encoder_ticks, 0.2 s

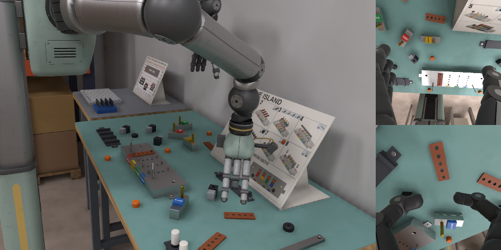R joints 99 76 -123 105 -66 -3 -118, 422 -464 98, 0 1 -100, -57 -82 -1, 40, tips 0 -30 129, 23 102 129, 0 28 131, -23 101 131. L joints 123 0 -122 82 -63 37 -98, 559 -20 319, 0 0 -100, 0 -100 0, 126, tips 0 76 145, 23 -74 147, 0 -74 147, -23 -74 147. Torso joints 870. Base. Camera -54 -1141 534, 41 85 -32, 90 -43 4
3179,2910,649,3240,1297,2011,710,40,0,-30,129,23,102,129,0,28,131,-23,101,131,3447,2043,658,2978,1336,2470,930,126,0,76,145,23,-74,147,0,-74,147,-23,-74,147,870,0,0,2048

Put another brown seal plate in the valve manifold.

3110,2890,650,3169,1365,2006,578,39,0,-30,129,23,102,129,0,28,131,-23,103,128,3451,2044,658,2977,1334,2473,928,126,0,76,145,23,-74,147,0,-74,147,-23,-74,147,867,0,0,2048
